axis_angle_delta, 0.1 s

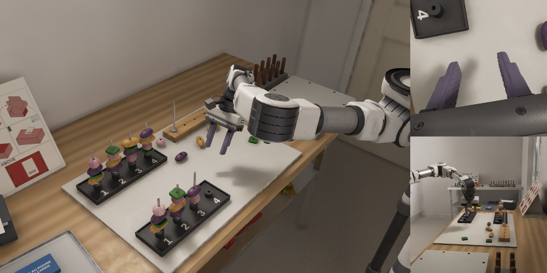R 694 63 928, 7 42 -90, 99 -17 0, 46. Base. Camera 304 924 1643, 36 -73 -58, -88 -47 5

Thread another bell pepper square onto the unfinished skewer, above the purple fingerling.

position: 1.6 -5.3 -0.7; rotation: 0.00 0.00 1.00 2.0
base: 0.0 0.0 0.0
